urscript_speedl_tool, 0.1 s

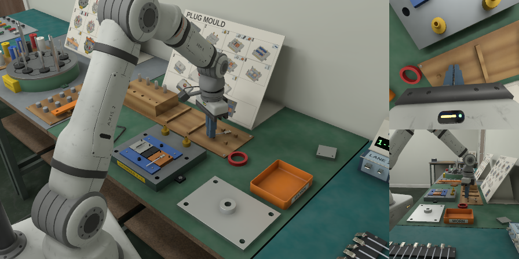R 21 699 1011, -4 100 -2, -47 0 88, 2. Camera 729, -2 56 83, 100 4 0

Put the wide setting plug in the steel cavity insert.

speedl(in_tool([0.012, 0.001, -0.086, 0.00, 0.00, 0.00]), a=5)
rq_move(255)
